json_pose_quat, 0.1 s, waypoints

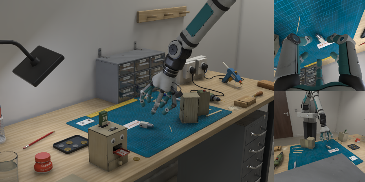R 465 555 98, 15 34 -93, 45 82 37, 75, tips 0 -45 146, 43 -14 147, 27 37 147, -27 37 147, -43 -14 147. Camera -949 709 618, 95 -6 -31, -6 -100 1
{"arm": {"position": [0.465, 0.555, 0.098], "rotation": [0.033, 0.241, 0.952, 0.185], "gripper": 0.075, "thumb": [0.000, -0.045, 0.146], "index": [0.043, -0.014, 0.147], "middle": [0.027, 0.037, 0.147], "ring": [-0.027, 0.037, 0.147], "little": [-0.043, -0.014, 0.147]}}

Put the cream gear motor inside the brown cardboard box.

{"arm": {"position": [0.467, 0.561, 0.085], "rotation": [0.040, 0.234, 0.954, 0.183], "index": [0.044, -0.014, 0.147], "little": [-0.044, -0.014, 0.147]}}
